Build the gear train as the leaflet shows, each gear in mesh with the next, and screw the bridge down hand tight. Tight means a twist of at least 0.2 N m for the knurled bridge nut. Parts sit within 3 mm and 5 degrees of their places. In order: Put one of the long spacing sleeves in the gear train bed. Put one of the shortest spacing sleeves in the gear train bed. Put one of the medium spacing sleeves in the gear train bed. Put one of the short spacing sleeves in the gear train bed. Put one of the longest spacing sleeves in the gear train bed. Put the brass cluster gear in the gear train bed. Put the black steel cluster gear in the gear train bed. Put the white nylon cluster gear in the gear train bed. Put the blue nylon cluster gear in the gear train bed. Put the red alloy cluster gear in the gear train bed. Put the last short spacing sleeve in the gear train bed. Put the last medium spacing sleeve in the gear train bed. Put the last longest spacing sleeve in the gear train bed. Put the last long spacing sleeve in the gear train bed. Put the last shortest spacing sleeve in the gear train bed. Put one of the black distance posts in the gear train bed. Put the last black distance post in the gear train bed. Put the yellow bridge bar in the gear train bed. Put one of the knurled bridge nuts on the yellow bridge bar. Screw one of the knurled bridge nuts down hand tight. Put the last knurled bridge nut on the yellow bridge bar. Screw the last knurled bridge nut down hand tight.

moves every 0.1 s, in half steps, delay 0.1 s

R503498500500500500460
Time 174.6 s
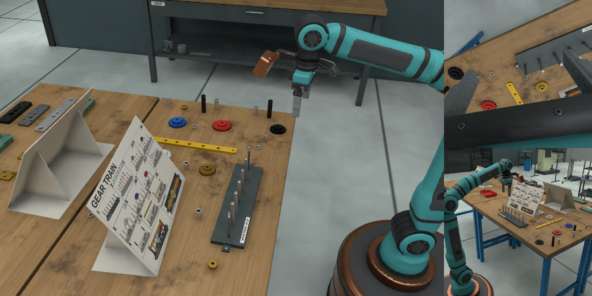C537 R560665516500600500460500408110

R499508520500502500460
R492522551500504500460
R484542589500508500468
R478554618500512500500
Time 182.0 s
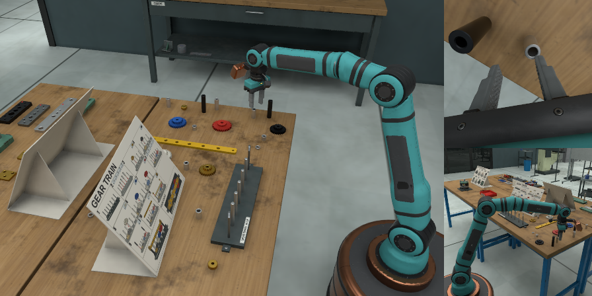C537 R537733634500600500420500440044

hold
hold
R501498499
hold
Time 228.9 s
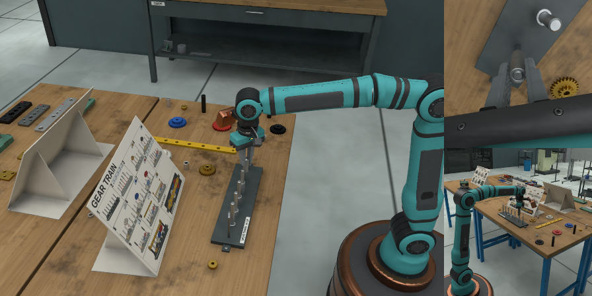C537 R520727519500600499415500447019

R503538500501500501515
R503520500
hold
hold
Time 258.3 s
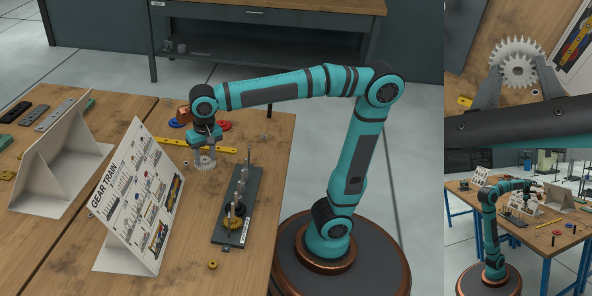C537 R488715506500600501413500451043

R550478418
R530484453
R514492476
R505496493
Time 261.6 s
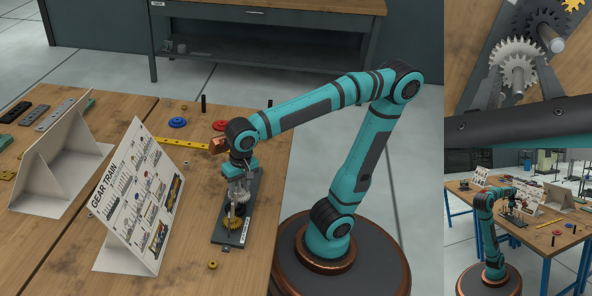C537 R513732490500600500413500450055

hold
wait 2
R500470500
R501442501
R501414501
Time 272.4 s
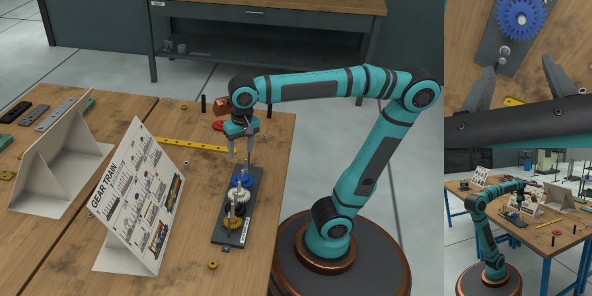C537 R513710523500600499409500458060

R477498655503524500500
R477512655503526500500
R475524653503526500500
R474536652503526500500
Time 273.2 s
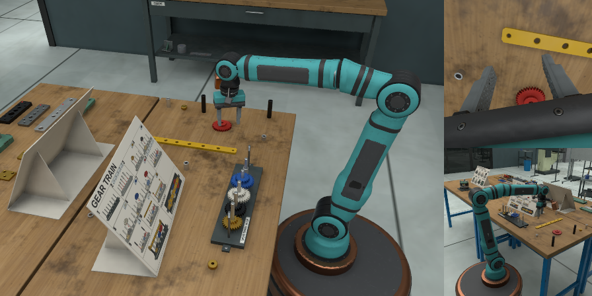C537 R504718574500600499401500487060

R479566639503524500500
R481564632503520500500
R484558624503518500500
R489546603503514500500
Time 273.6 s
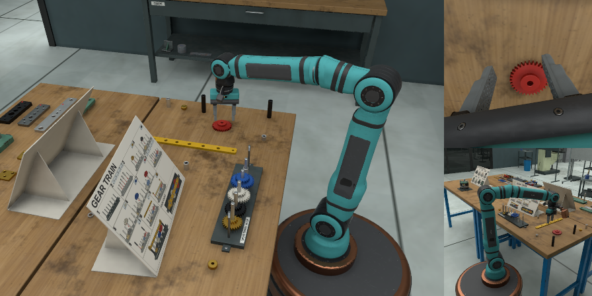C537 R500729597500600499400500500060

R494532582503510500500
R498516548
R499506523
hold
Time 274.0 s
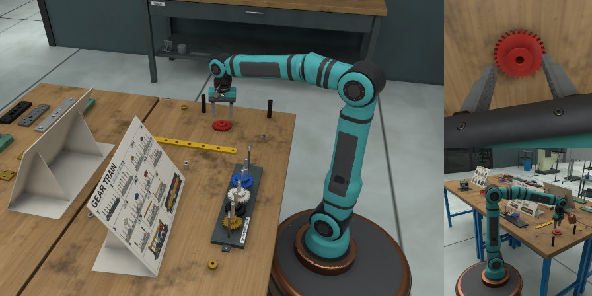C537 R499734610500600499400500506060

hold
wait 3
R500498497
hold
hold
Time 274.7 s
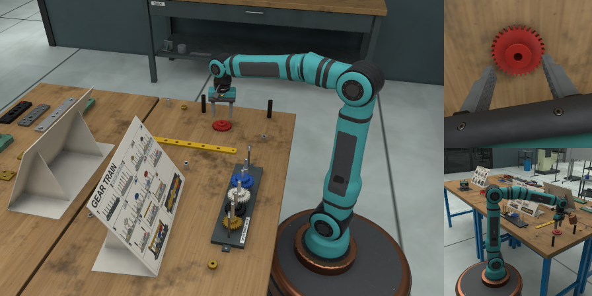C537 R499734610500600500400500506060

hold
R501514499
R501530499
R501540499
R501538499
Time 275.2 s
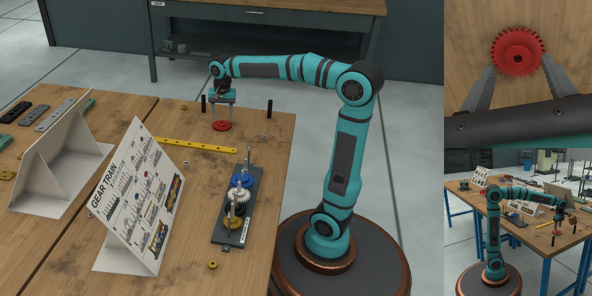C537 R499738610500600500400500506060

R501534499
R501528499
R501518499
hold
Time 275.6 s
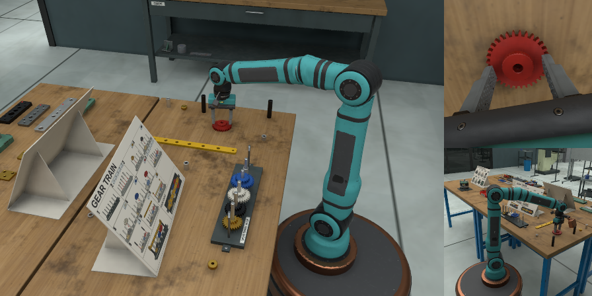C537 R499744610500600500400500506060

hold
R501498499500500500470
hold
hold
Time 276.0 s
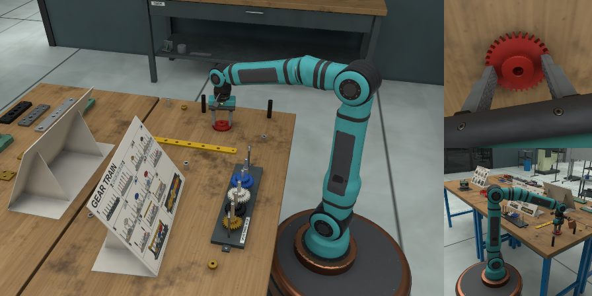C537 R499744610500600500400500506039

hold
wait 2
R502470487500498500500
R504442469500496500500
R510416434500490500500
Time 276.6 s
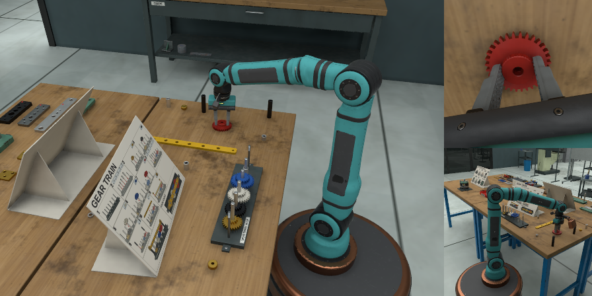C537 R499741609500600500400500505039

R515408399500482500500
R519408373500476500500
R521412361500472500500
R523416357500470500500
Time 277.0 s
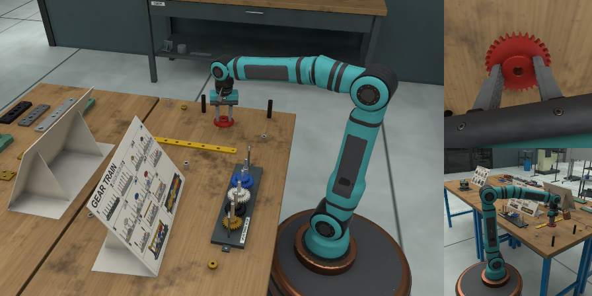C537 R502726590500600501400500493039

R523420357499468499500
R524422355497468500500
R527428352497468500500
R530434350497468500500
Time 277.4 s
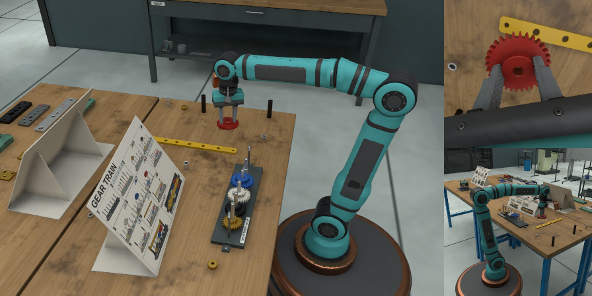C537 R505713566500600501403500474039

R534442349497468500500
R537454346497470500500
R543470346497472500500
R547496353499478501500
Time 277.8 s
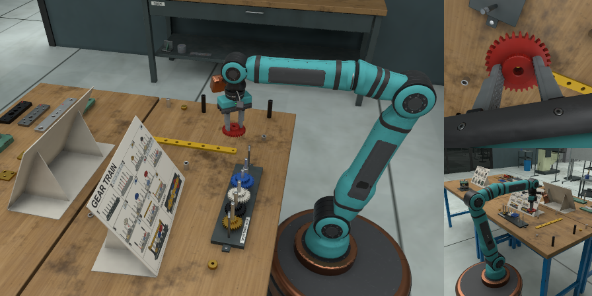C537 R511705540500600501409500458039

R548520369497484500500
R542538398497490500500
R534544431
R521534461
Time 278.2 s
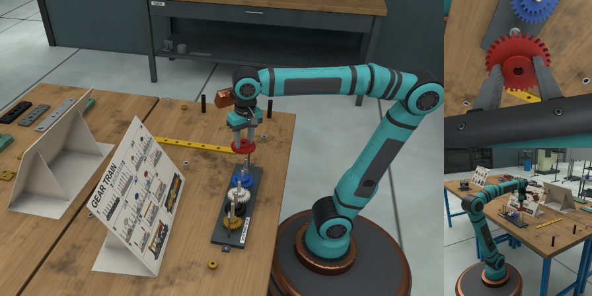C537 R519710521500600501413500451039

hold
hold
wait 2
R503506500500502500500
R503516500
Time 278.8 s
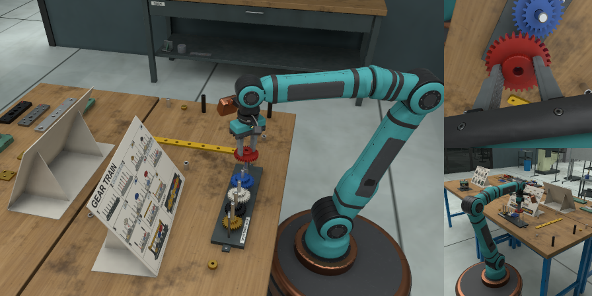C537 R520712519500600500413500451039

R503520500
R503518500501502501500
R503518500
R503522500
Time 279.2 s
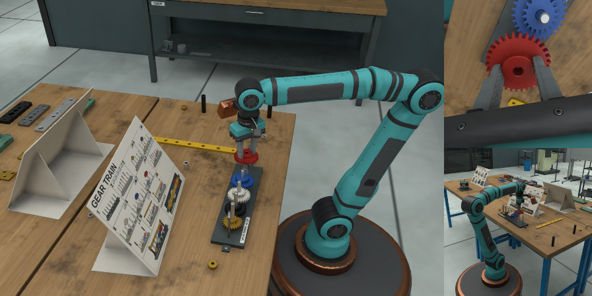C537 R520716519500600500412500452039

R501534499500500500500
R501542499
R501544499
R503536500
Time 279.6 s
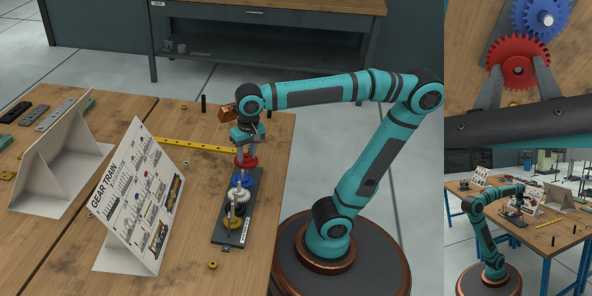C537 R520722519500600500412500452039

R503522500
hold
hold
hold
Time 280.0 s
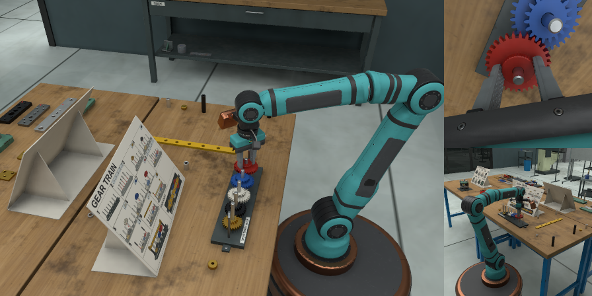C537 R520726519500600500412500452039

hold
hold
hold
R503496500
hold
hold
R503498500500500500515
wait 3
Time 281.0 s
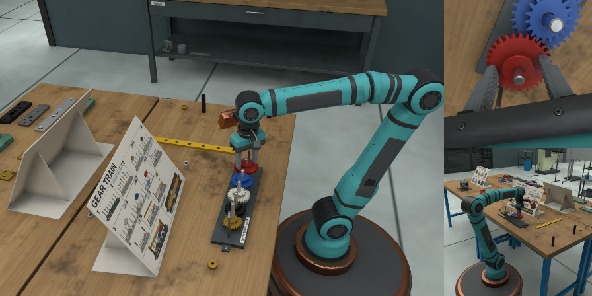C537 R520726519500600500412500452054

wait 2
R501472499
R503444503
R508418523
R516414550
R526432585
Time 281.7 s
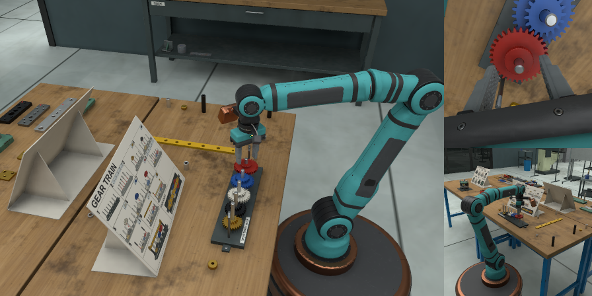C537 R520717521500600500412500452054

R535456612501502499490
R540488629
R541510633
R543532632503502500500
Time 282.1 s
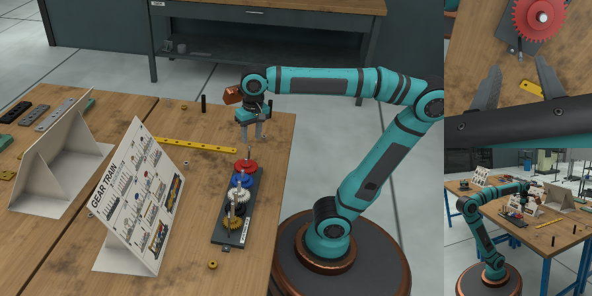C537 R526710540500600499412500453044

R544548631503502500500
R546564629503504500500
R547574628
R547580622
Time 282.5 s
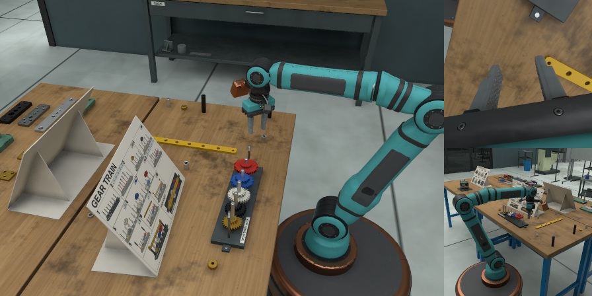C537 R533718562499600499411499454044

R546578615
R541568601503502500500
R535554582
R526536558
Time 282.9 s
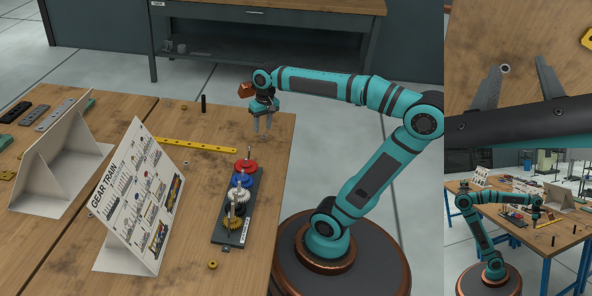C537 R540731581499600499411499455044

R516520532
hold
R503500503501500499500
hold
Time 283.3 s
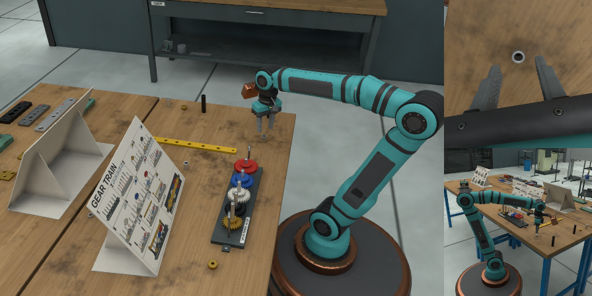C537 R542735586499600500411499455044

R501498499
R500508497
R499524499
R499538499
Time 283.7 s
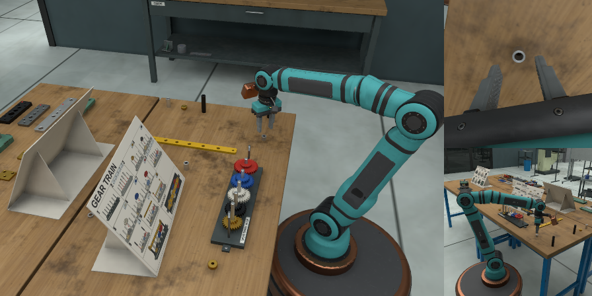C537 R542735586500600500411500455044

R500542500
R501538499
R501532499
R501524499
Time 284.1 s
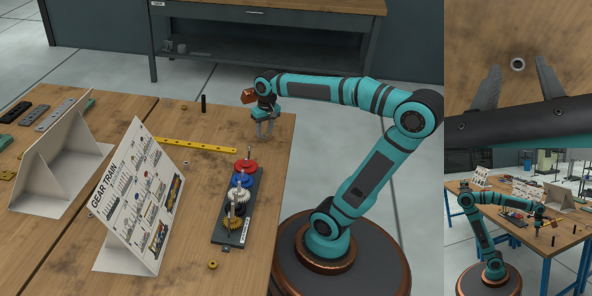C537 R542742586500600500411500455044

hold
hold
hold
R501498499500500500468
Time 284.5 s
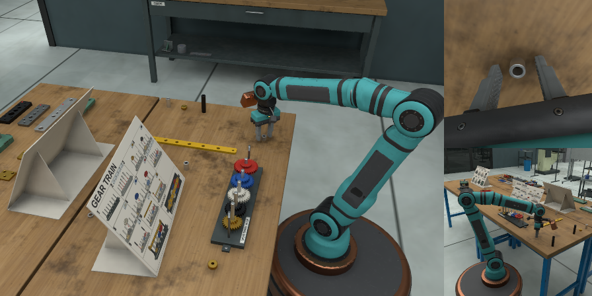C537 R542745586500600500411500455044

hold
hold
hold
hold
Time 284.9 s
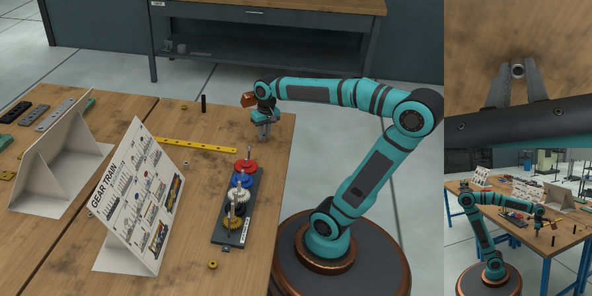C537 R542745586500600500411500455019

hold
R500472489500500500490
R495446474
R489418444500498500500
R481410417500496500500
R476408394
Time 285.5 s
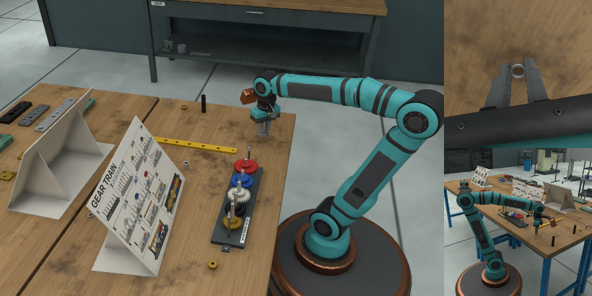C537 R541736581500600500411500455018

R474410383499496501500
R472414379499496501500
R471418374497496500500
R470426373497496500500
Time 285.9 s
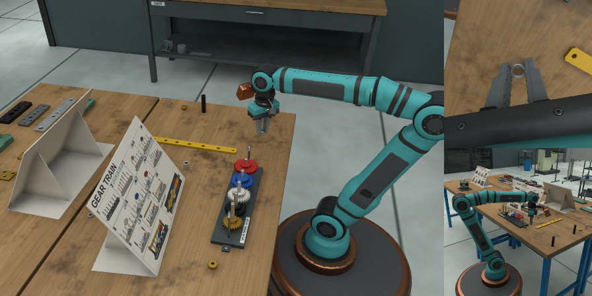C537 R536721561500600501412501453018

R468432371497496500500
R467444373497494500500
R464456373
R459474370497496500500
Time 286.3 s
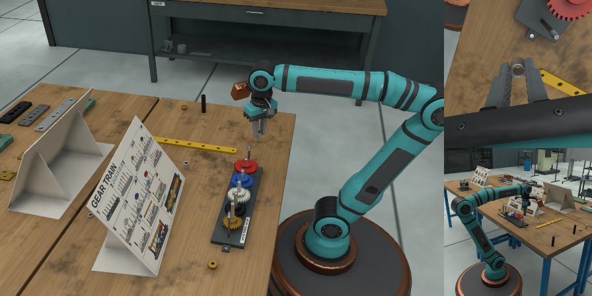C537 R531710540500600502413501450018

R454492368497496500500
R450508369
R450522378497496500500
R455526395
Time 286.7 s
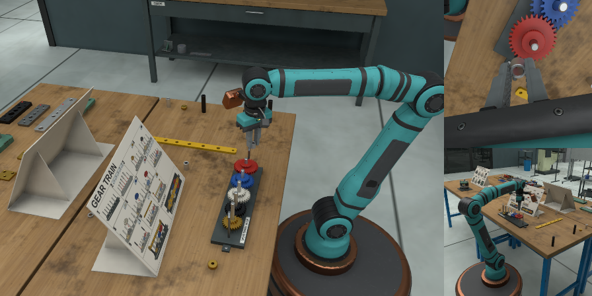C537 R523709518500600501414501448018

R461526416
R474518445
R486510470
R496502490499500501500
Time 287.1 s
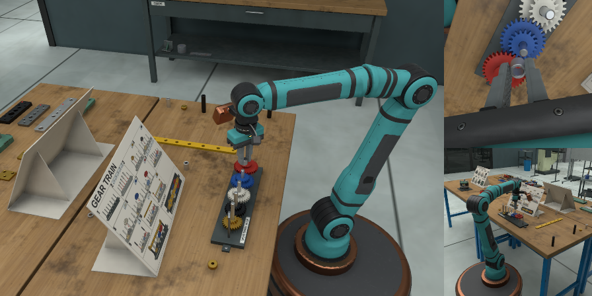C537 R516713505501600501415501448018

hold
hold
hold
R501500499
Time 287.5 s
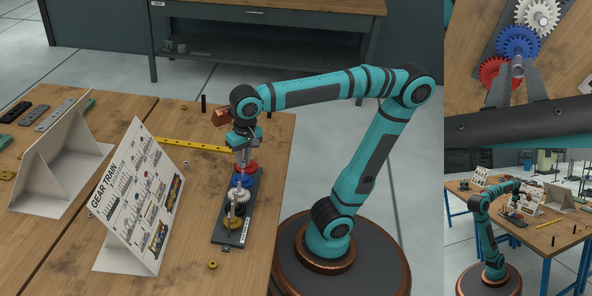C537 R516713504500600500415500447018

R501508499
R503516497
R504520499
R504516499
R503516500
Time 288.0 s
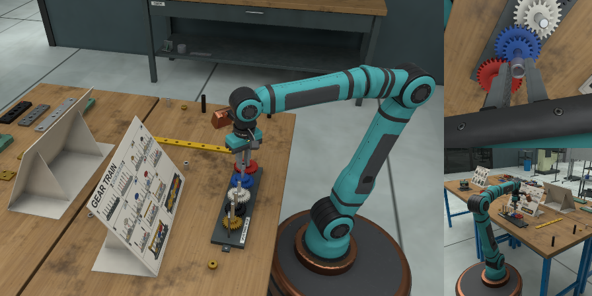C537 R516716504500600500415500447018

R501516499
R500526500
R501534499
R503536500
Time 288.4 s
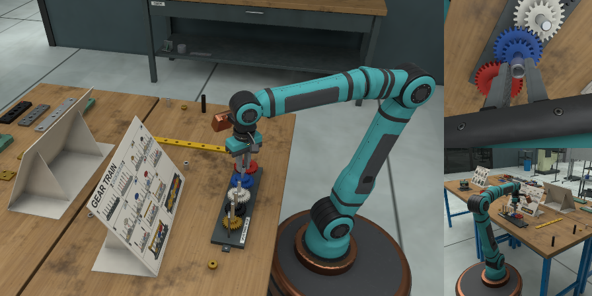C537 R516719504500600500415500447018

R503530500499500501515
R503516500
hold
hold
